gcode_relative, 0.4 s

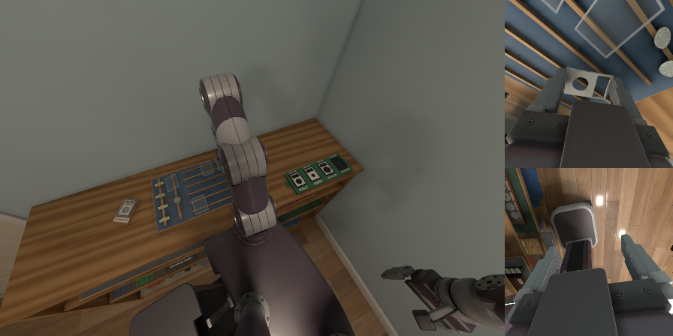R 303 -174 193, 0 0 -100, 0 -100 0, 94. L 126 506 57, -1 -20 -98, 92 38 -9, 69. Base. Head 59 56. Camera -23 62 742, 29 47 -83, 85 -52 0

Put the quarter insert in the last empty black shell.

T1 G91 G1 X0.3 Y0.1 Z-0.1
T2 G91 G1 X86.4 Y-46.0 Z-0.3 A1.4 B1.1 C11.6 S66.8
